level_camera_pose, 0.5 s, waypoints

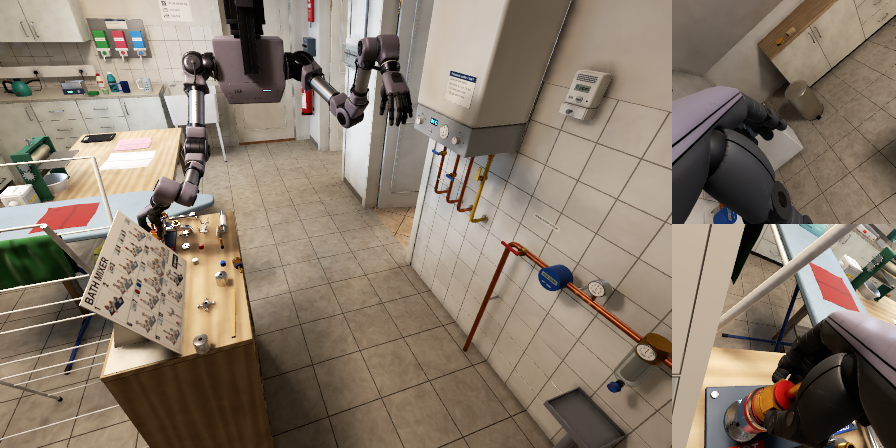R -671 725 973, 0 100 -1, -96 0 26, 24, tips 13 26 124, 22 66 125, 5 66 125, -12 43 56, -28 40 51. L 184 302 1088, 0 100 0, -25 0 97, 96, tips 15 12 123, 26 -105 124, 5 -106 125, -16 -106 122, -40 -102 103. Base. Camera 831, 1 57 82, 100 -3 0
R332681493500600499404500526024t500500500i500500500m500500500r500500500l500500500 L546575522500600500475500597096t500500500i500500500m500500500r500500500l500500500 B500500500

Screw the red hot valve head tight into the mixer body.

R332681493500600500424500565009t505518495i499494498m500492497r500501500l500500499
